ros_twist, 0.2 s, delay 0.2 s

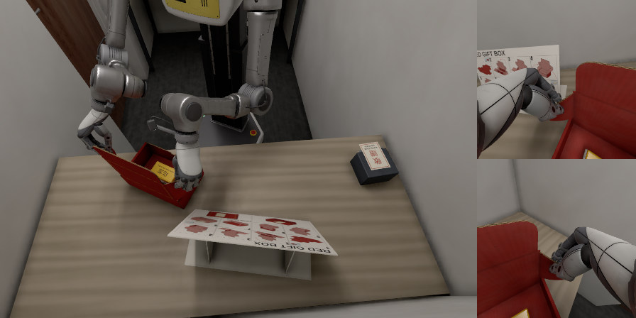R 659 -68 205, 24 29 -93, 66 -75 -6, 0, tips 17 42 134, 24 56 135, 7 56 135, -11 55 132. L 665 209 206, 23 -30 -92, -68 -73 7, 0, tips 17 -42 134, 25 -56 136, 5 -56 135, -12 -55 132. Base. Camera 870 497 899, -44 -19 -88, -39 92 -1

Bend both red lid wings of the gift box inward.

right_twist: {linear: {x: -0.025, y: 0.053, z: 0.012}, angular: {x: 0.47, y: 0.23, z: -0.39}}
right_gripper: {position: 0.000}
right_thumb: {thumb_x: -0.001, thumb_y: -0.010, thumb_z: -0.002}
right_index: {index_x: -0.002, index_y: 0.006, index_z: -0.002}
right_middle: {middle_x: -0.001, middle_y: 0.008, middle_z: 0.001}
right_ring: {ring_x: 0.000, ring_y: 0.008, ring_z: 0.000}
left_twist: {linear: {x: -0.025, y: -0.053, z: 0.008}, angular: {x: -0.47, y: 0.23, z: 0.37}}
left_gripper: {position: 0.000}
left_thumb: {thumb_x: -0.001, thumb_y: 0.009, thumb_z: 0.001}
left_index: {index_x: -0.001, index_y: -0.005, index_z: -0.002}
left_middle: {middle_x: 0.000, middle_y: -0.006, middle_z: -0.002}
left_ring: {ring_x: 0.000, ring_y: -0.005, ring_z: 0.000}
cmd_vel: {linear: {x: 0.000, y: 0.000}, angular: {z: 0.00}}
